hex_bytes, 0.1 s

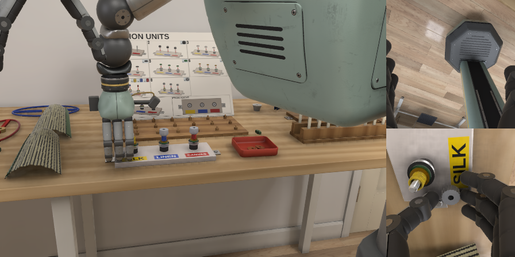R -165 324 739, 0 100 -1, 24 -1 -97, 24, tips 0 -23 145, 23 20 147, 0 19 147, -23 20 147. L -208 74 514, 0 100 0, 81 0 59, 126, tips 0 76 145, 23 -74 147, 0 -74 147, -23 -74 147. Base. Camera 356, 1 34 94, 100 -2 0

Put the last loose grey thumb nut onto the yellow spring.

80080080080280680DDFE80080E800800800800800800800800800800800800800800800800000800800800800800800800800800800800800800800800
